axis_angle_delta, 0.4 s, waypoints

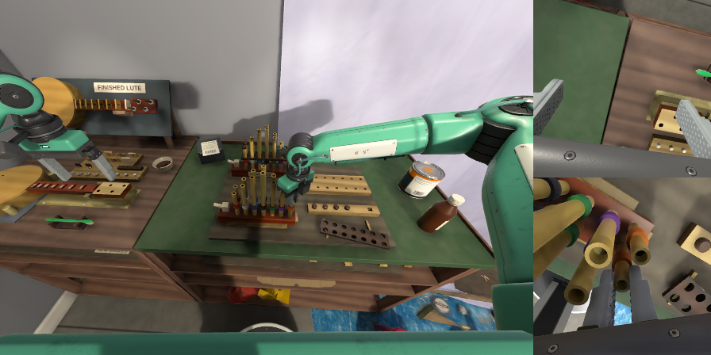R 519 -88 1045, 1 0 -100, 60 -80 0, 14. L 480 468 1201, 0 0 -100, 0 100 0, 110. Base. Camera 136 2 1526, 72 0 -70, -1 -100 0

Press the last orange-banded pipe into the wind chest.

right position: 0.0 -0.1 -2.0; rotation: -0.04 1.00 0.08 0.3; gripper: 0.0
left position: 0.0 0.0 0.0; rotation: 0.98 -0.22 -0.01 0.1
base: 0.0 0.0 0.0
